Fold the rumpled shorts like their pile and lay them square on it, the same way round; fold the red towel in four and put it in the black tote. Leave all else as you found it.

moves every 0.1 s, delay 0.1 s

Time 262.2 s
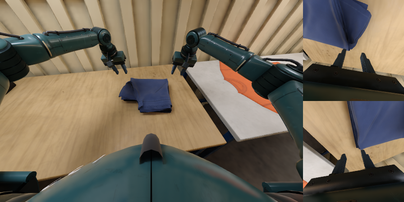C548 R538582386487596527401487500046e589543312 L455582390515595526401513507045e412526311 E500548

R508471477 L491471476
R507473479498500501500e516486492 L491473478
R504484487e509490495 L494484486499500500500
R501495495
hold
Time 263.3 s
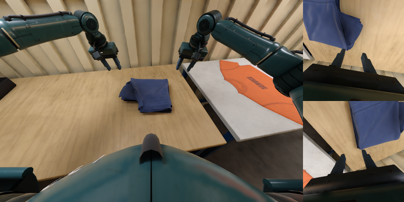C548 R541570376487596524401486500051e597537308 L451570379515596524401514507050e401519304 E500548

B499507501
B499508501
B499509501
B499511501
B498513501
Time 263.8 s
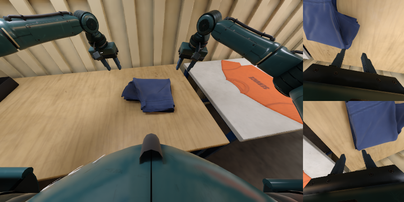C548 R541570377487596524401486500051e598537308 L451570379515596524401514507050e401519304 E500548

B498514501
B498515502
B498516502
B497518502
B497520502
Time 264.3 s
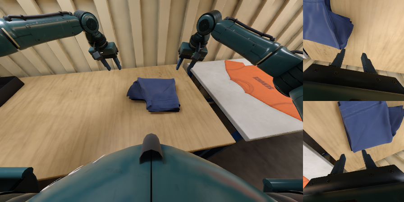C548 R541570376486596524401486500051e597537308 L451570379515596524401514507050e401519304 E500548

B497521502
B497522502
L500500500 B497523502
B497524503
B497525503
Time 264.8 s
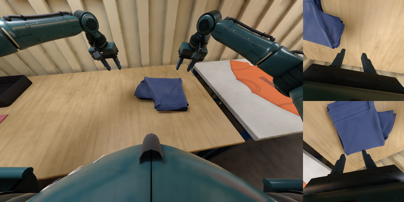C548 R541570377487596524401486500051e597537308 L451570379515596524401514507050e401519304 E500548

B496527503
B496528503
B496529503
B496530503
B496531503
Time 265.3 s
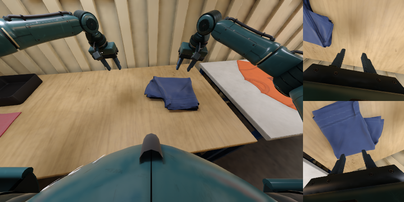C548 R541570377487596524401486500051e598537308 L451570379515596524401514507050e401519304 E500548

B496532503
B496533503
B495534504
B495535504
B495536504
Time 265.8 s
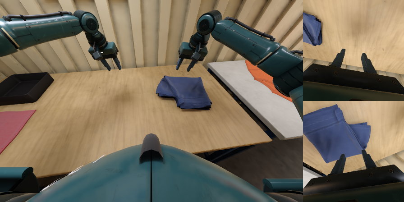C548 R541571376486596524401486500051e597537308 L451570379515596524401514507050e401519304 E500548

B495536503
B495537504
B495538504
B495538504
B495539504
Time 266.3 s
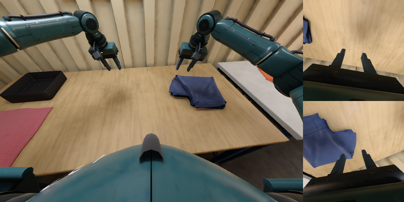C548 R541570377487596524401486500051e597537308 L451570379515596524401514507050e401519304 E500548

B494539504
B494540504
B494540504
B495541504
B495541504
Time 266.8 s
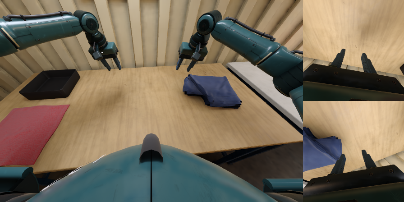C548 R541570377487596524401486500051e598537308 L451570379515596524401514507050e401519304 E500548

B494541504
B494541505
B494542505
B494542504
B494541504
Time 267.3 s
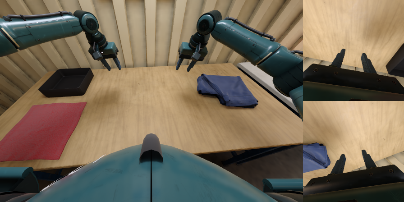C548 R541570376487596524401486500051e595537307 L451570379515596524401514507050e399519304 E500548

B495541504
B495542504
B494542504
B494541505
B494540505
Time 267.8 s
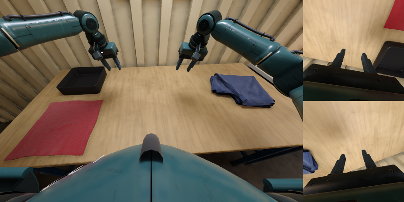C548 R541571376487596524401486500051e598537308 L451571379515596524401514507050e401519304 E500548

B495541504
B495541504
B495540504
B494539504
B494539504
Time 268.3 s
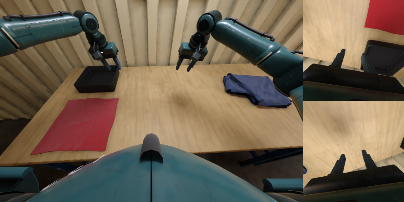C548 R541570377487596524401486500051e595537308 L451570379515596524401514507050e399519304 E500548

B494539504
B495538504
B495537504
B495537504
B495536504
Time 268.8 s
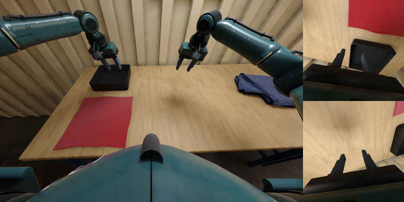C548 R541570376487596524401486500051e598537308 L451570379515596524401514507050e401519304 E500548

B495535504
B496534503
B496534503
B496533503
B495531503
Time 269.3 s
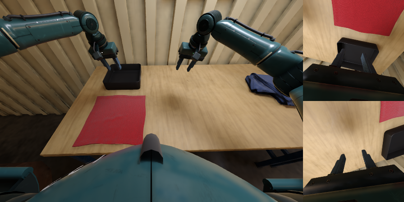C548 R541570377487596524401486500051e597537308 L451570379515596524401514507050e401519304 E500548

B495530503
B496530503
B497529503
B496527503
B496526503
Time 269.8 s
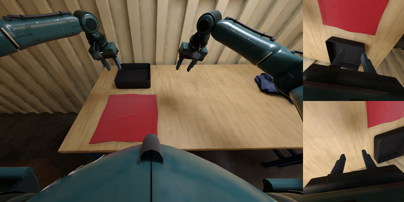C548 R541570377487596524401486500051e598537308 L451570379515596524401514507050e402519304 E500548

B496525503
B497524503
B497522502
B497521502
B497520502
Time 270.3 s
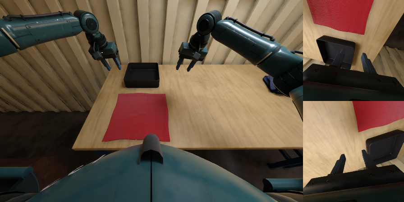C548 R541570376487596524401486500051e598537308 L451570379515596524401514507050e402519304 E500548

B498519502
B498517502
B498516502
B498514501
B498513501
